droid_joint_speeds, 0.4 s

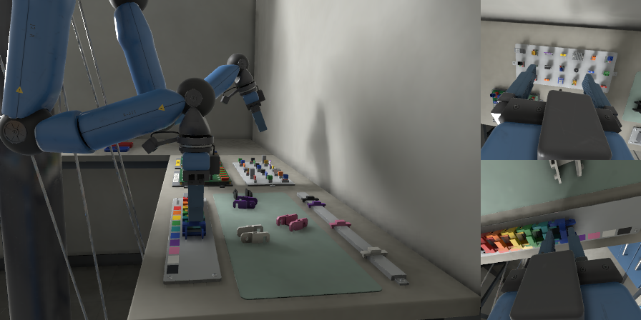R joints 1 -19 127 0 -108 -7, 310 -219 50, 0 0 -100, 11 -99 0, 29. L joints 23 8 122 0 -105 -23, 492 391 182, 39 16 -91, 3 -99 -16, 94. Torso joints 761. Base. Camera 369 -916 278, 4 98 -17, 100 -4 2

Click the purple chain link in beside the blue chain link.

[-0.71, 0.39, -0.25, 0.01, -0.15, 1.06, 0.34, 0.00, 0.00, 0.00, 0.00, 0.00, 0.00, 0.00, 0.000, 0.000, 0.000, 0.000]
